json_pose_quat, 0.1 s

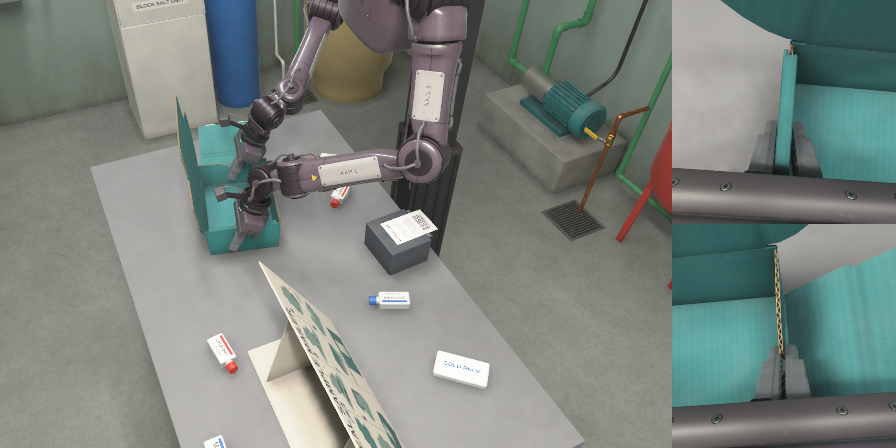R 407 -114 38, 49 -7 -87, -16 -99 -1, 3. L 465 121 28, 42 -7 -91, -16 -99 0, 13. Base. Camera 651 1155 1118, -28 -65 -70, -93 37 3
{"right": {"position": [0.407, -0.114, 0.038], "rotation": [0.018, 0.963, -0.076, 0.258], "gripper": 0.003}, "left": {"position": [0.465, 0.121, 0.028], "rotation": [0.017, 0.973, -0.078, 0.215], "gripper": 0.013}, "base": [0.000, 0.000, 0.000]}

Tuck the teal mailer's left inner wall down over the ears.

{"right": {"position": [0.406, -0.115, 0.026], "rotation": [0.021, 0.963, -0.075, 0.258], "gripper": 0.000}, "left": {"position": [0.465, 0.121, 0.026], "rotation": [0.017, 0.973, -0.079, 0.216], "gripper": 0.006}, "base": [0.000, 0.000, 0.001]}
